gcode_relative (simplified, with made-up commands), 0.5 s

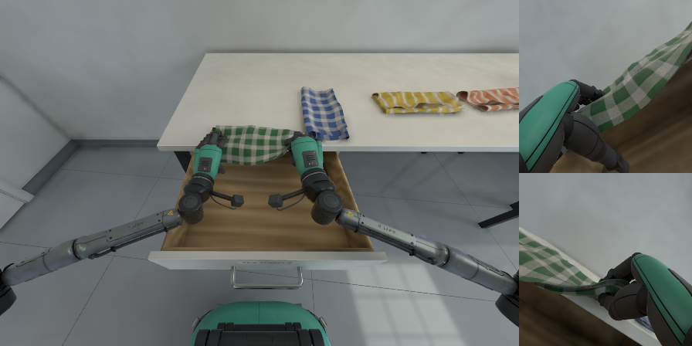R 587 -92 794, 81 12 -58, 57 8 81, 0, tips 14 46 122, 24 55 127, 3 55 126, -13 48 122, -27 49 109. L 604 118 746, 78 -8 -62, -61 6 -79, 96, tips 15 13 123, 21 -105 124, 4 -107 125, -12 -107 122, -28 -101 104. Base. Head 0 35. Camera 209 0 1152, 62 0 -79, 0 -100 0

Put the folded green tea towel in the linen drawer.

T2 G91 G1 X1.9 Y0.4 Z17.3
T2 M100 (index) -0.1 -1.6 -0.9
